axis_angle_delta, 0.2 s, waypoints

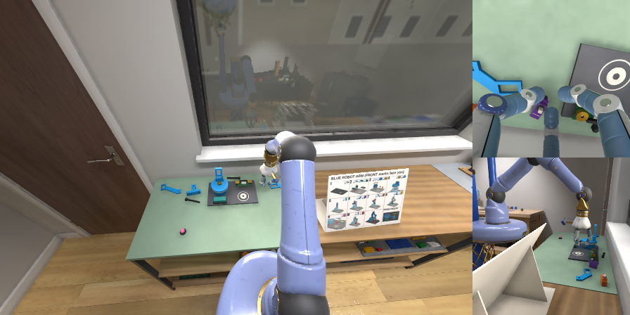R 591 -71 913, -1 1 -100, 34 94 1, 20, tips 0 -18 146, 16 9 147, -16 9 147. Base. Camera 24 145 1623, 74 -6 -66, -8 -100 0

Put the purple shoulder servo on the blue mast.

position: 4.0 -0.3 -1.0; rotation: -0.63 0.33 0.70 0.4; gripper: 2.0; index: 0.0 0.0 0.0; middle: 0.0 0.0 0.0
base: 0.0 0.0 0.0
